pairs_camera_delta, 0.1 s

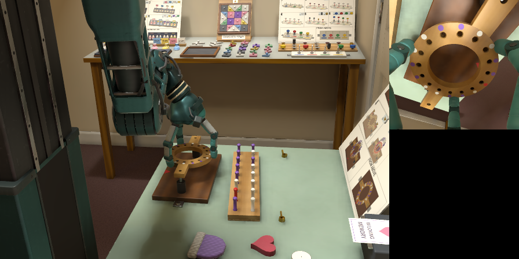R -17 59 1170, 5 92 40, -98 -3 19, 117, tips 0 -66 154, 58 33 152, -58 33 153. Base. Camera 595, -5 -92 -40

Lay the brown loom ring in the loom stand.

position x=+0 y=+4 z=+2 rotation rx=+0.0 ry=+0.1 rz=-0.1 grip=-15 thumb thumb_x=+0 thumb_y=+20 thumb_z=+1 index index_x=-31 index_y=-20 index_z=-2 middle middle_x=+31 middle_y=-18 middle_z=-1 | base forward=+0 left=+0 turn_left=+0.0
